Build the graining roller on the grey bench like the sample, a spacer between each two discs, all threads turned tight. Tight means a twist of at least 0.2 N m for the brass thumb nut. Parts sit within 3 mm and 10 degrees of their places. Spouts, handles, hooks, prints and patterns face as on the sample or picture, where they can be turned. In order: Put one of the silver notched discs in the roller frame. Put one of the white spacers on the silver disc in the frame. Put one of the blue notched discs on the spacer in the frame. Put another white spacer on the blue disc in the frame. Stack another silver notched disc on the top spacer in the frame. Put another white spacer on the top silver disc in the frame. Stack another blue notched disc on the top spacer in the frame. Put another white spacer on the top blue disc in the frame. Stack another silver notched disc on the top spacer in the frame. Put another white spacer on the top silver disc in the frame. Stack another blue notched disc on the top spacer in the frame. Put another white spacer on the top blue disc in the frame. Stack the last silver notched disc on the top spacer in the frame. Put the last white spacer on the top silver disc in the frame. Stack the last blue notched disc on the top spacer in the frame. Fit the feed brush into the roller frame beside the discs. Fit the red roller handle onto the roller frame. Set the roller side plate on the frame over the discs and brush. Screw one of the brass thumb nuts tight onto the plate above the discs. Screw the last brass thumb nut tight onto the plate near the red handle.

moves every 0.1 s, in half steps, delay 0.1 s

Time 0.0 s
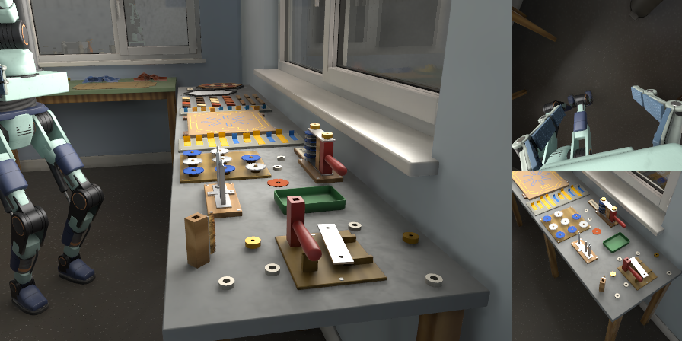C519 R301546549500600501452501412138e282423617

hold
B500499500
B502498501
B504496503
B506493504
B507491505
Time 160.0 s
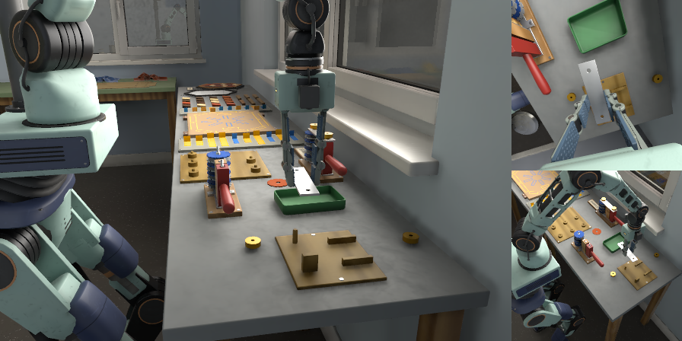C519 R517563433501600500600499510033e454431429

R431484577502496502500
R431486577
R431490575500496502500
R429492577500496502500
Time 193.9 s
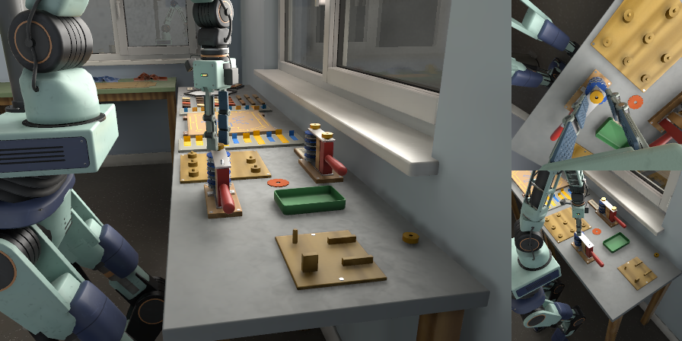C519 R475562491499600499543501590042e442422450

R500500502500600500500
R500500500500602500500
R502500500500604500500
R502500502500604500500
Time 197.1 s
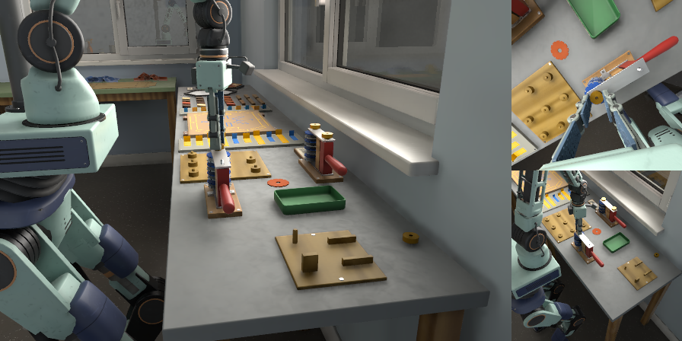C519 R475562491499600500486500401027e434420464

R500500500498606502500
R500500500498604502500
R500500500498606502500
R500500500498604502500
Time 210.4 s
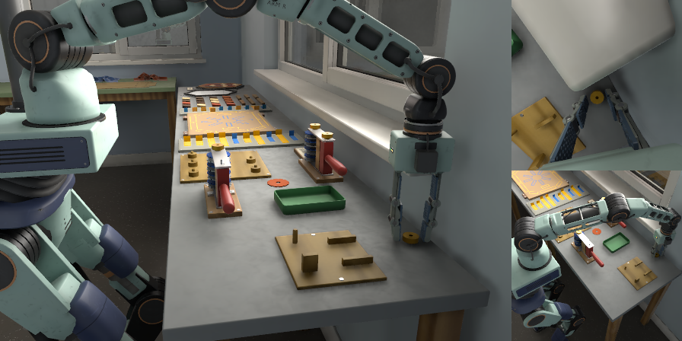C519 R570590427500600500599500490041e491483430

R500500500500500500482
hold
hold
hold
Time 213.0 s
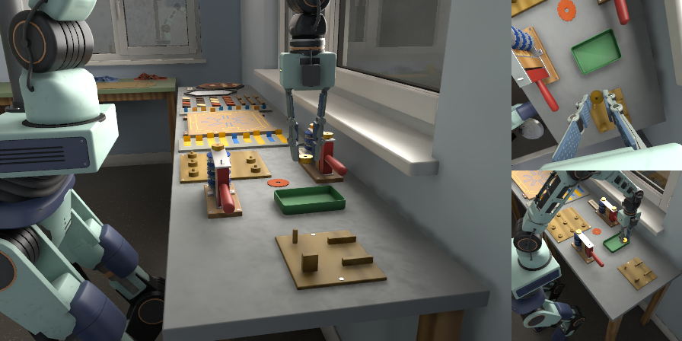C519 R519557449500600499600500507028e455430437

R399492541502494502500
R401496541500494502500
R401498543500492502500
R403502542500492502500
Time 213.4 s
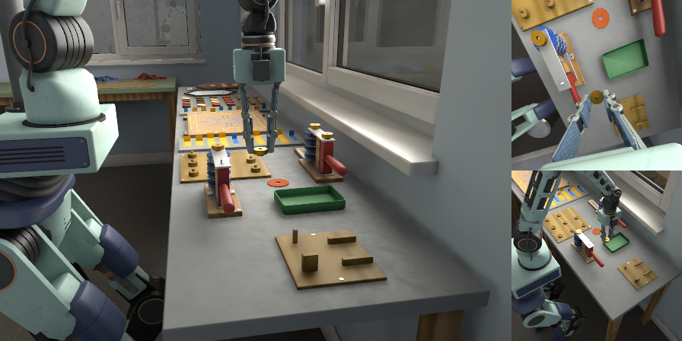C519 R497555458500600499599500512028e440422443

R411506536502494502500
R435514527502494502500
R462518516
R487514507
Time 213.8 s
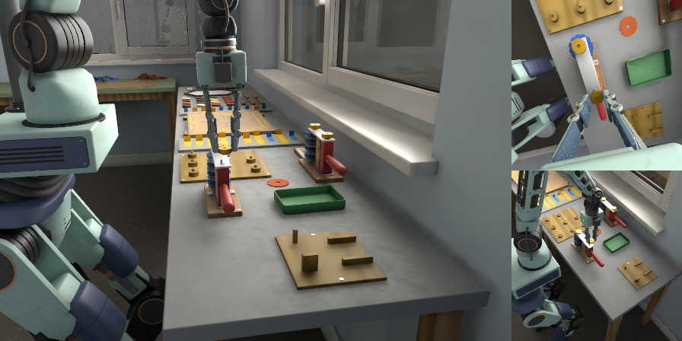C519 R481557464500600499599500516028e429418448

hold
hold
R500498500
hold
R500504502
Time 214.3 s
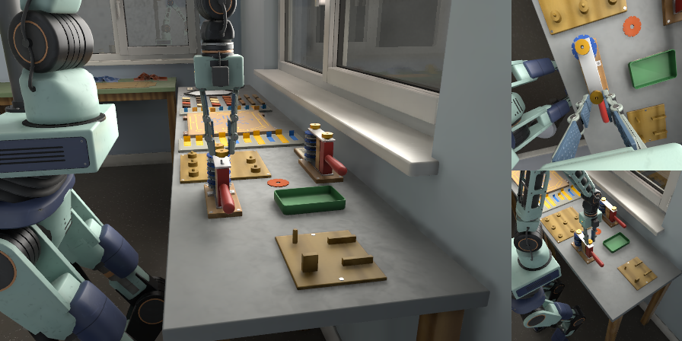C519 R479559465499600500599501517028e430418448

R502508502
R500510500
R500510500
R500510500
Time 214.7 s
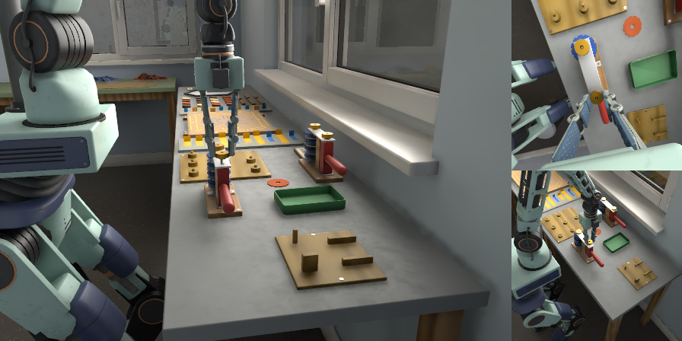C519 R479560465500600500599501517028e431418448

R500510500
R500508500
R500506500
R500500500
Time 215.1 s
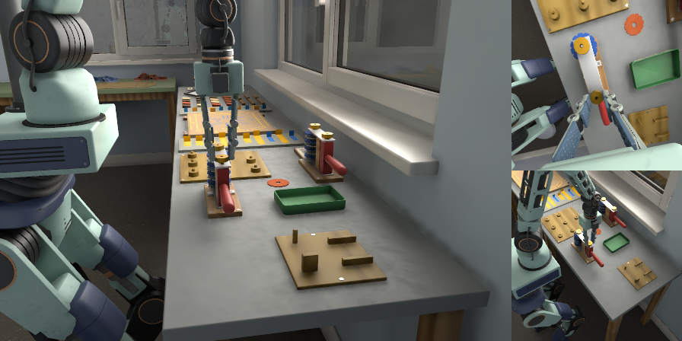C519 R479562465499600500599501517028e433419448

hold
hold
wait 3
R502500502500544500490
R502500502500588500500
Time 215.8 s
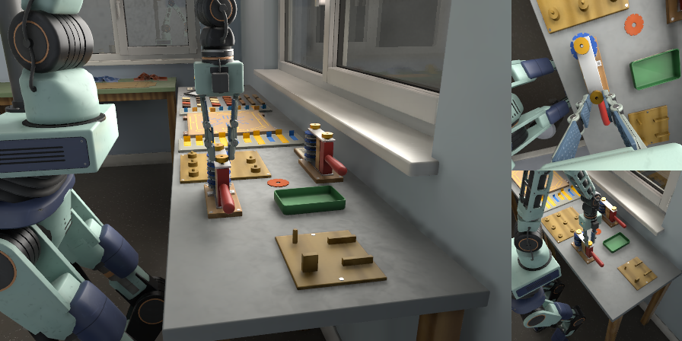C519 R479562465499600500599501517028e433419448

R502500502500606500500
R502500500500608500500
R502500500500608498500
R502500500500610498500
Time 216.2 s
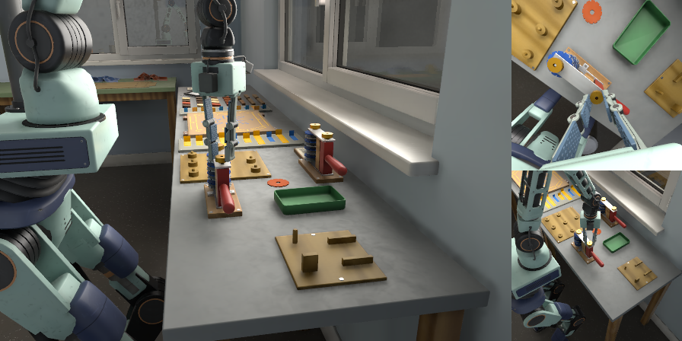C519 R479562465499600500585501448027e433419450

R502500500500610500500
R502500500500608500500
R502500500500608498500
R502500500500608498500
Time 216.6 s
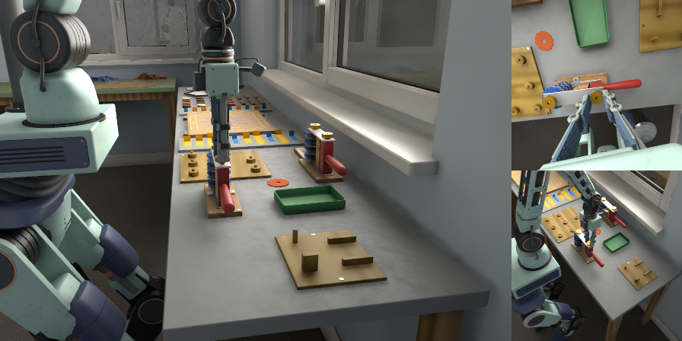C519 R479562465499600500521500402027e432419453

R502500500500608500500
R502500500498606500500
R502500500498608498500
R502500500500608500500
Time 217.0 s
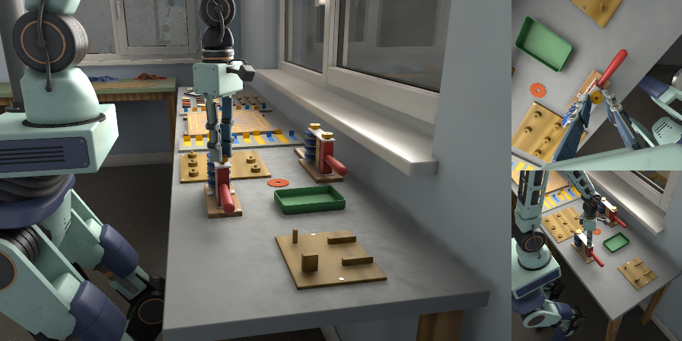C519 R479562465499600500443499418027e432419456

R502500498498610500500
R500500498498606500500
R500500498498606500500
R500500498498608500500
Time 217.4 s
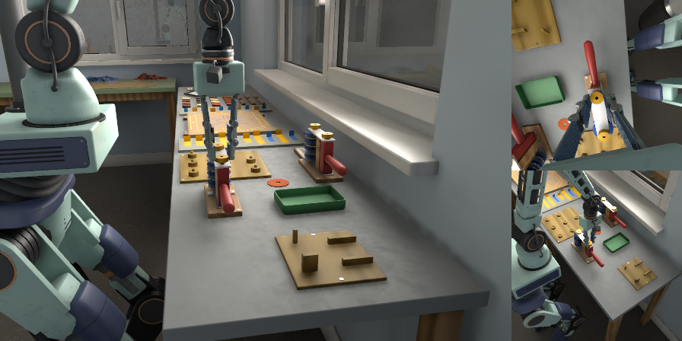C519 R479562465499600500401499484027e431419458

R500500500498608500500
R500500500498608500500
R500500500500610500500
R500500500498598500500
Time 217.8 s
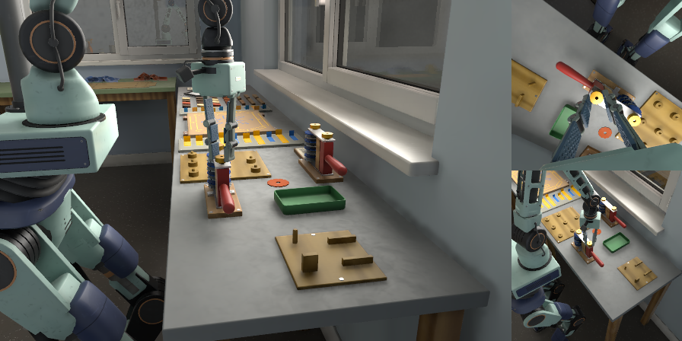C519 R479562465500600500415500552027e431419461

R500500500498562500500
hold
hold
R500500500498500500500
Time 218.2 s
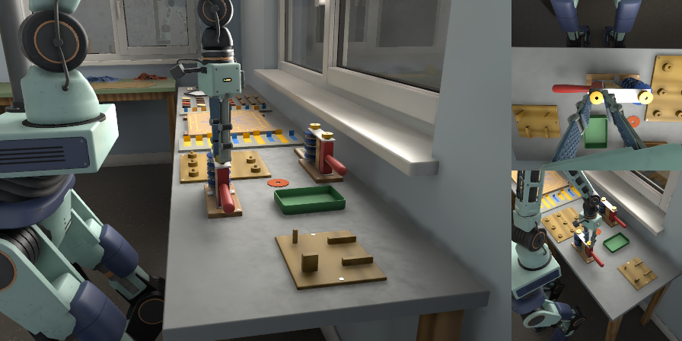C519 R479562465499600500457500590027e430419463

hold
hold
R500500500500500500511
hold
hold
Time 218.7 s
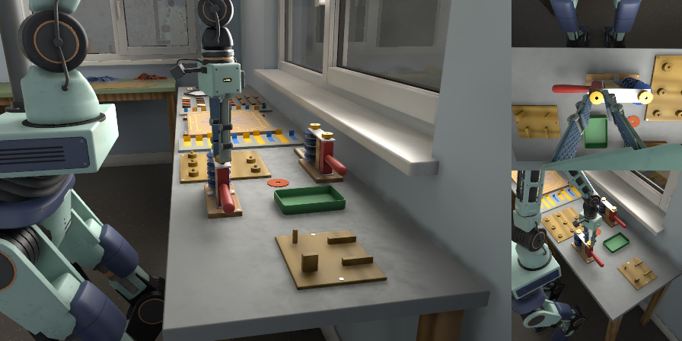C519 R479562465499600500457500590032e431419463

hold
R500500500500494500503
R500500500500456500500
R500500500500418500500
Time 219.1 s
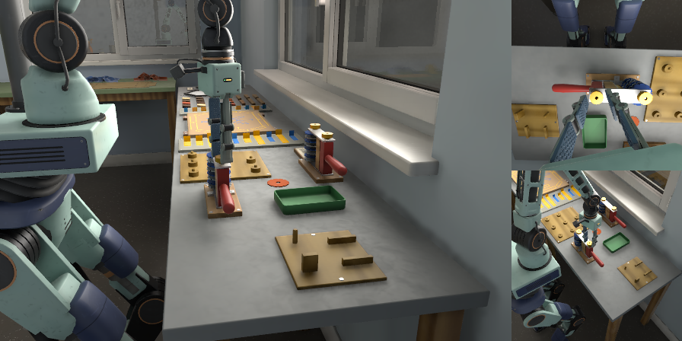C519 R479562465499600500452500588042e431419463

R500500498500400500500
R500500498500396500500
R500500500500396500500
R500500500500396502500
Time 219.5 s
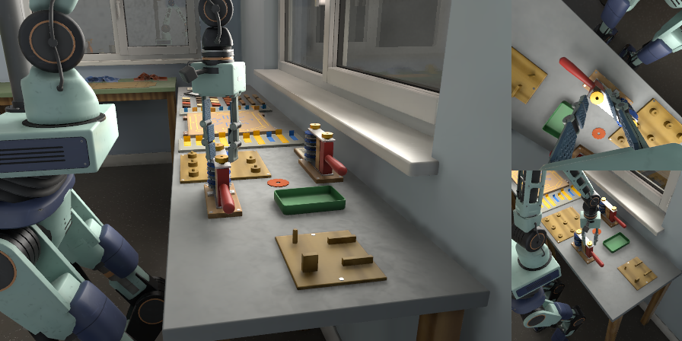C519 R479562465500600500405500532041e431419461

R500500500500396502500
R500500500500396500500
R500500500500396500500
R500500500500394500500
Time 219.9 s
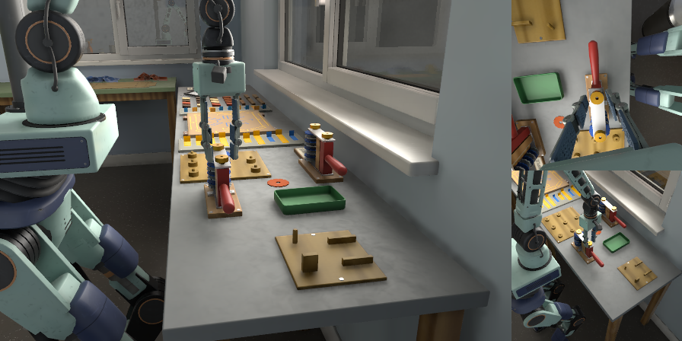C519 R479562465499600499410499456041e431419458

R500500500500394500500
R500500500500394500500
R500500500500396502500
R500500500500398502500
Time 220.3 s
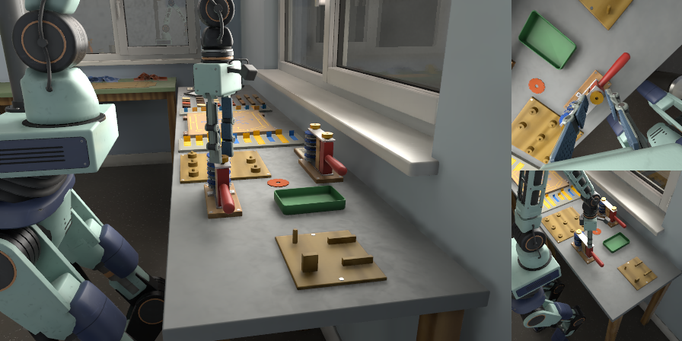C519 R479562465500600499469499405041e432418456

R500500500500396500500
R500500500500396500500
R500500500500396502500
R500500500500396502500
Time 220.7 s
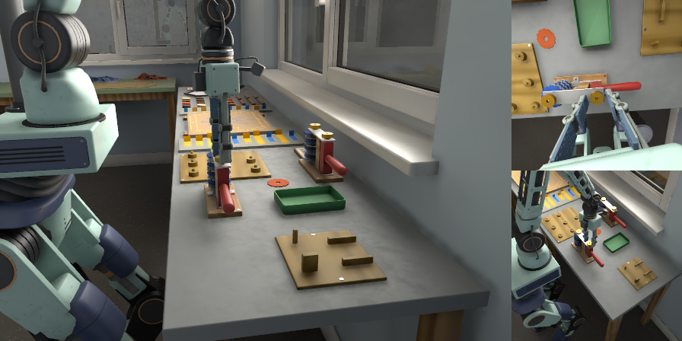C519 R479562465500600499544500410041e432419453

R500500500500394500500e504502478
R500500500500396500500
R500500498500394500500
R500500500500394500500
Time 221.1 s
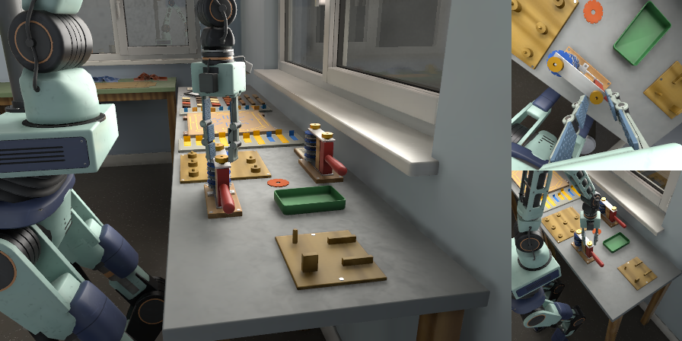C519 R479562465499600499595500468041e433419450

R500500500500394502500
R500500500500396502500
R500500500502398500500
R498500500502396500500
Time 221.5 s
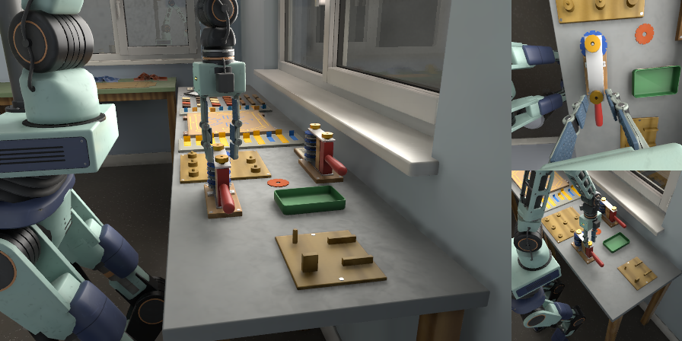C519 R479562465499600499593501536041e434419446

R500500500500394500500
R500500500500404500500
R500500500500440500500
hold
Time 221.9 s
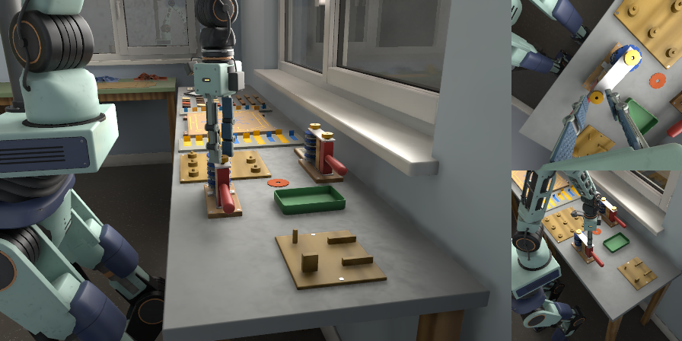C519 R479562465499600500542501591041e435420443

hold
hold
R500502500500502500500
R500502500500504500476
hold
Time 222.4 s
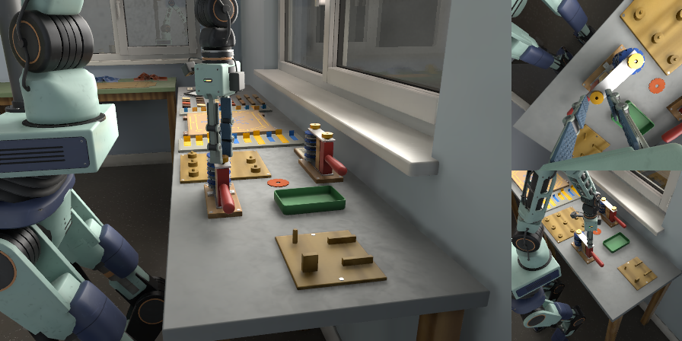C519 R479562465499600500535501594041e435420442

hold
hold
hold
hold
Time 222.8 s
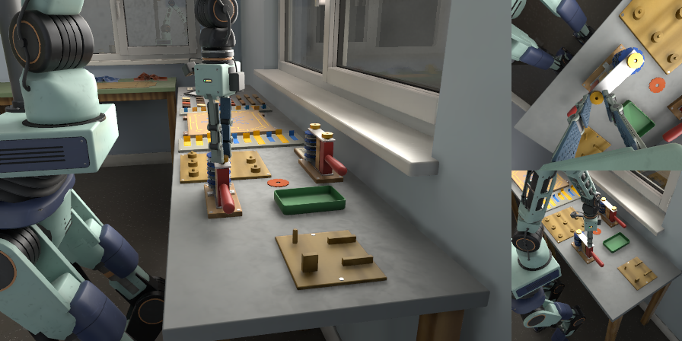C519 R479562465499600499536501593028e435420442

hold
hold
R500500498500508500500
R500500498500544500500
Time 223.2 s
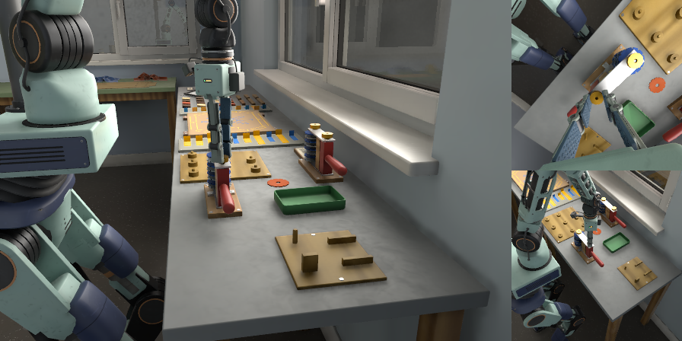C519 R479562465499600500536501593027e435420442

R500500498500584500500
R500500500500602500500
R500500500500604500500
R500500500500606500500
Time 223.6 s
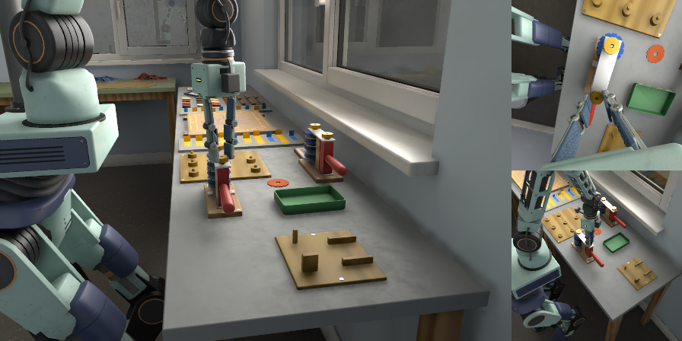C519 R479562465499600500582501557027e434419445

R500500500500606500500
R500500500498604500500
R500500500498606500500
R500500500500604498500
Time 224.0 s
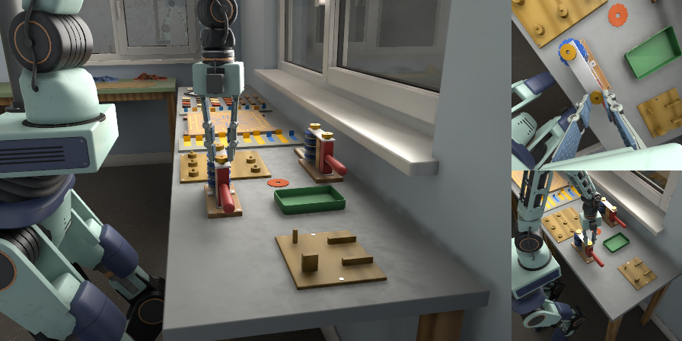C519 R479562465499600500600501490027e434419449

R500500500500606498500
R500500500498606500500
R500500500498606500500
R500500500498604498500
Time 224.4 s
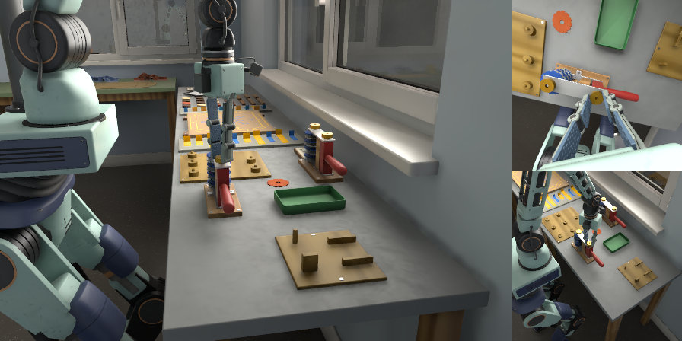C519 R479562465499600500555501417027e433419452

R500500500498602498500
R500500500498604498500
R500500500498604498500
R500500500498606500500
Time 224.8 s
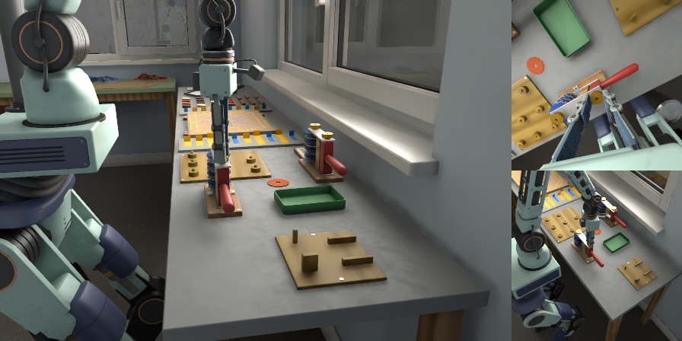C519 R479562465499600500481500402027e433419454

R500500500498604500500
R500500500498604500500
R500500500498604500500
R500500500498606500500
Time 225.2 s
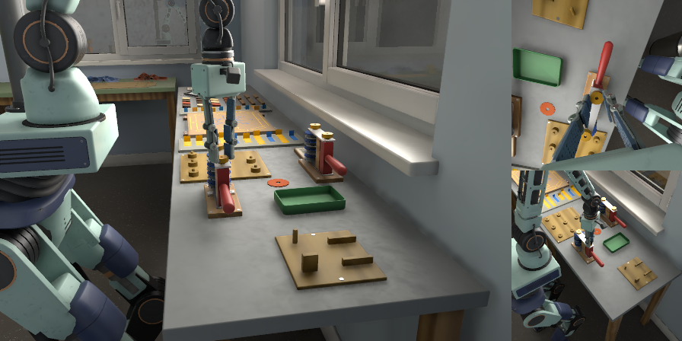C519 R479562465499600501417500444027e432419457

R500500500498604500500
R502500500498604500500
R502500500498606502500
R500500500498604502500
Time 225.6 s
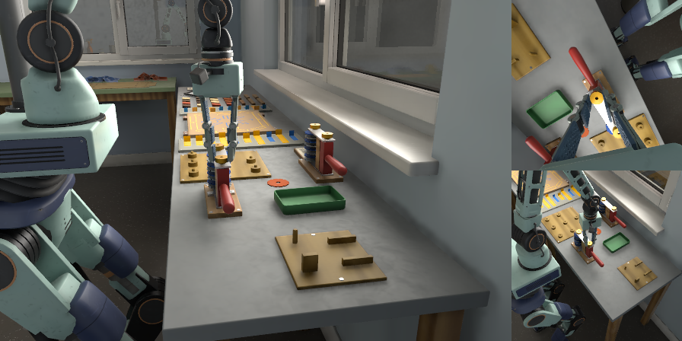C519 R479562465500600500402500519027e431419460

R500500500498604502500
R500500500500606502500
R500500500500598502500
R502500500500562502500
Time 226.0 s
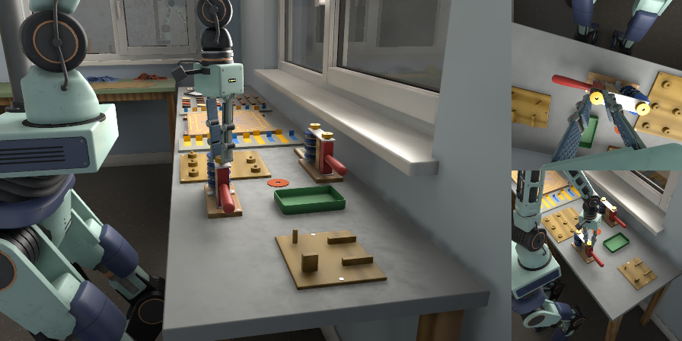C519 R479562465500600500444500583027e431419463

hold
hold
hold
R500500500500500500511
hold
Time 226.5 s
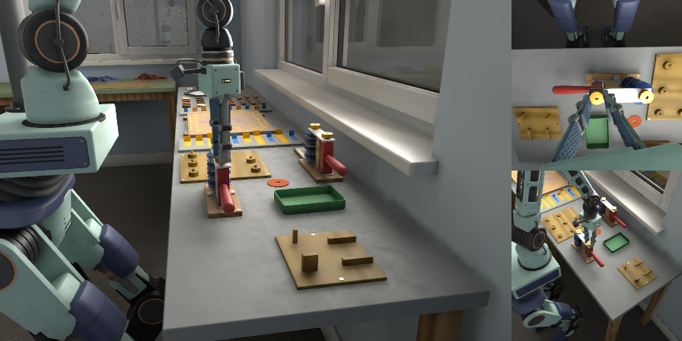C519 R479562465500600499460500591027e431419464

hold
hold
R500500500500476502504
R500500500500434502500
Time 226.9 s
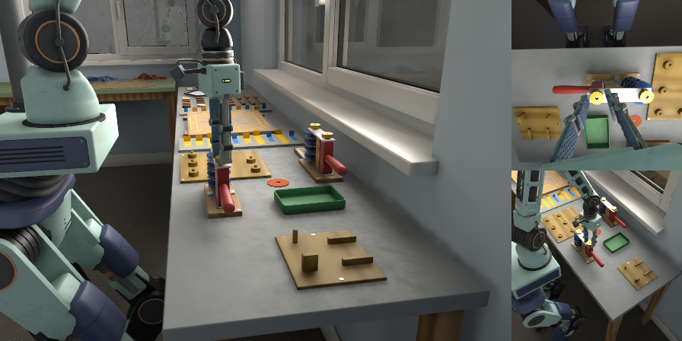C519 R479562465500600499460500592038e431419464

R500500500500404500500
R500500500500396500500
R500500500500394500500
R502500500500398500500
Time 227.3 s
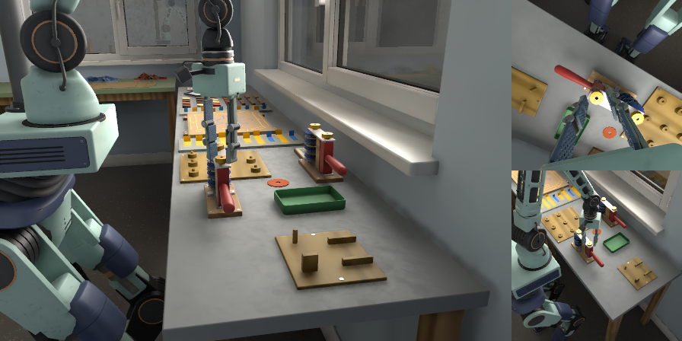C519 R479562465499600499414500551042e431419462

R500500500500394502500
R500500500500394502500
R500500500502396500500
R500500500502396500500
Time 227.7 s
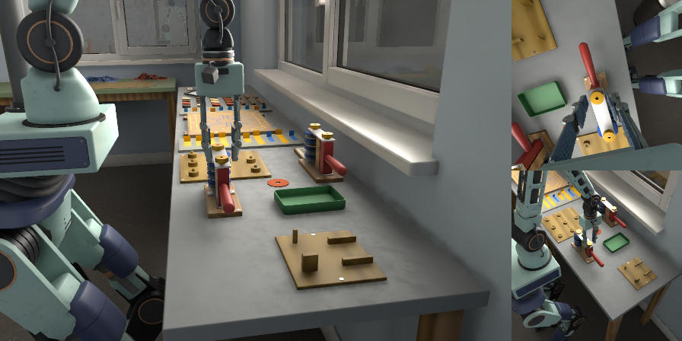C519 R479562465499600499403499476042e432419459

R500500500500394500500
R500500500500396500500
R500500500500396502500
R500500498500396502500
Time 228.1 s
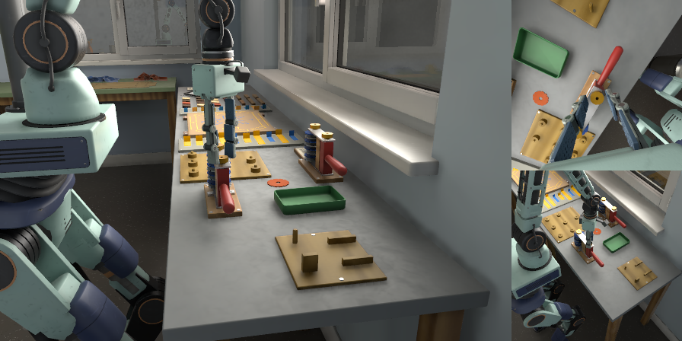C519 R479562465500600500449499414042e432419456

R500500500500394500500
R500500500500396500500
R500500500500396500500
R500500500500396500500
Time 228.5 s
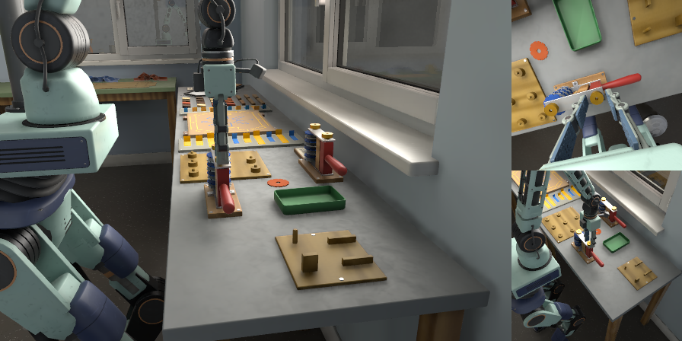C519 R479562465499600499515500401042e433419454

R500500500500396502500
R500500500500396502500
R500500500500394500500e504502478
R498500498500396500500
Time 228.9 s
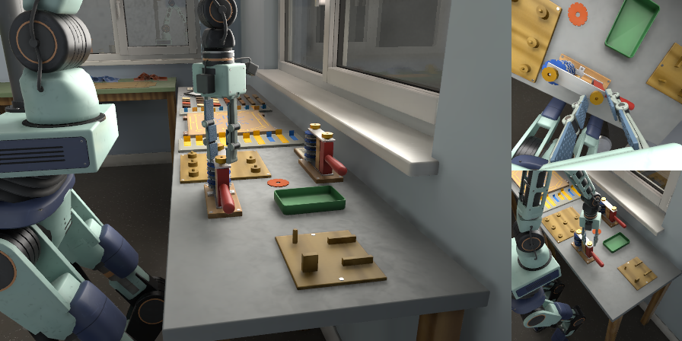C519 R479562465499600499586501448042e434419451

R500500498500394500500
R500500502500396502500
R500500500500394502500
R500500500502396500500
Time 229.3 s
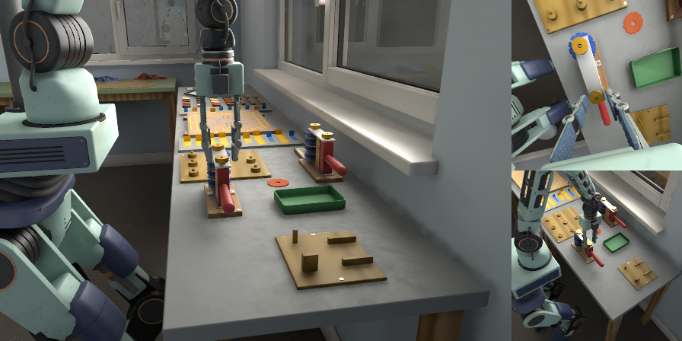C519 R479562465499600499597501525042e434419447

R500500500502396500500
R500500500500398500500
R502500500500422500500
R500500500500460500500
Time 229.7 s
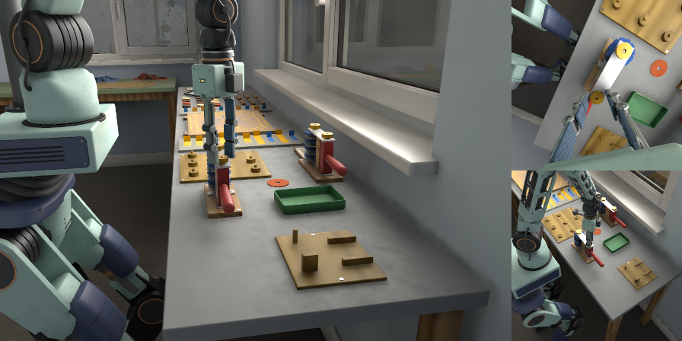C519 R479562465499600499552501586042e435420443

hold
hold
hold
R500500500500500500475
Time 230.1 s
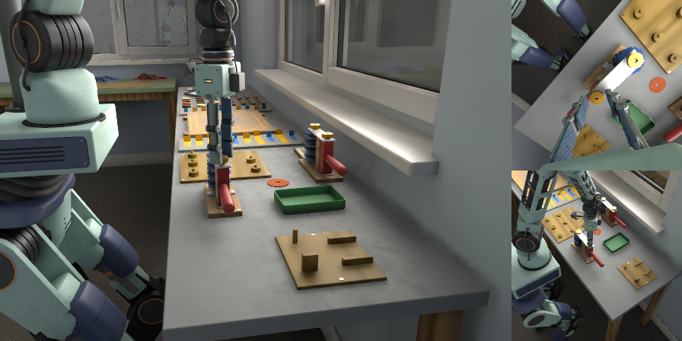C519 R479562465499600499536501593042e435420442

R500500500500508500500
R500500500500544500500
R500500500500582500500
R500500500500602500500
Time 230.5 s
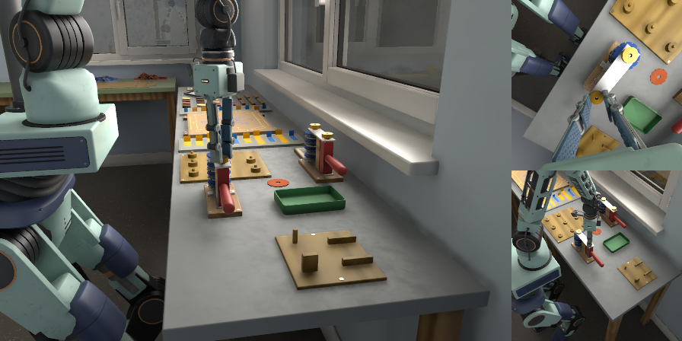C519 R479562465499600499555501583028e435420443

R500500500500606500500
R500500500500606500500
R500500500500604500500
R500500500498606498500
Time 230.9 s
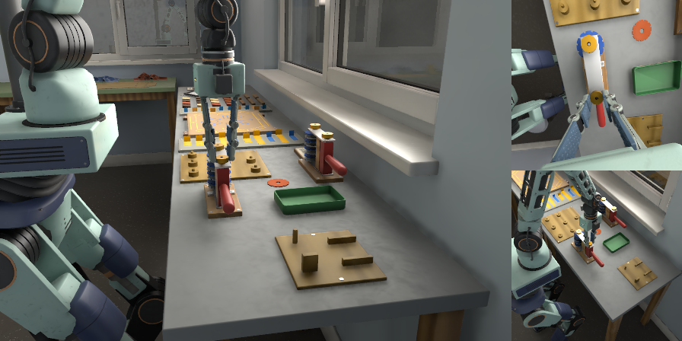C519 R479562465499600500596501530027e435419447

R500500500498604498500
R500500500500490500500
hold
hold
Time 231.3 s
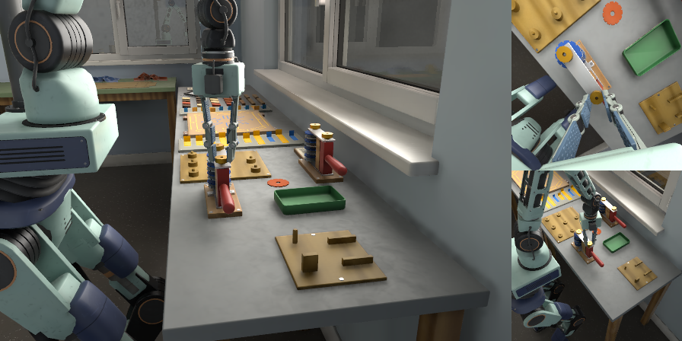C519 R479562465499600500599501483027e434419449

hold
hold
R500500500500516500500
R500500500500528500500
R500500500500520500500
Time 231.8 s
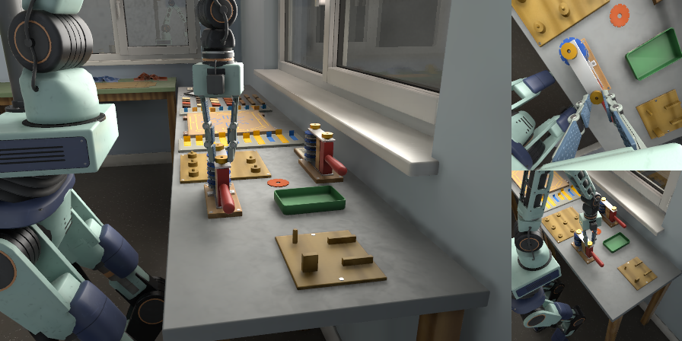C519 R479562465499600500600501493027e434419449

hold
hold
R500500500500514500500
R500500500500526500500
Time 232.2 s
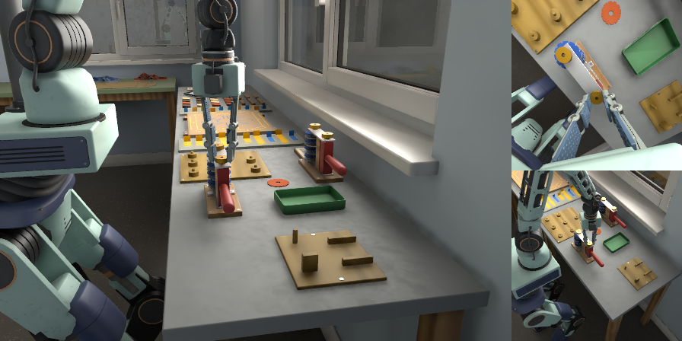C519 R479562465499600500598501481027e434419449

R500500500500520500500
R500500500500508500500
hold
hold
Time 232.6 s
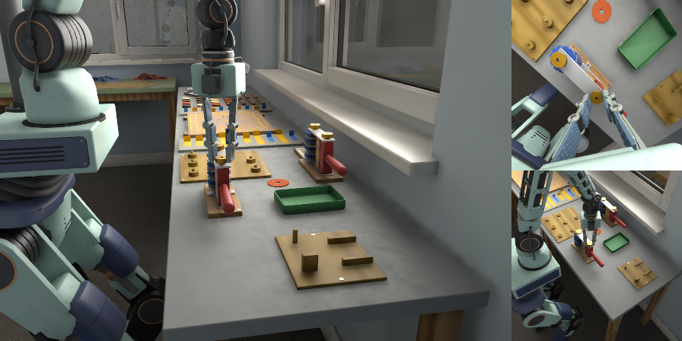C519 R479562465499600500595501468027e434419450

R500500500500544500500
R500500500500588500500
R500500500500604500500
R500500500500606500500
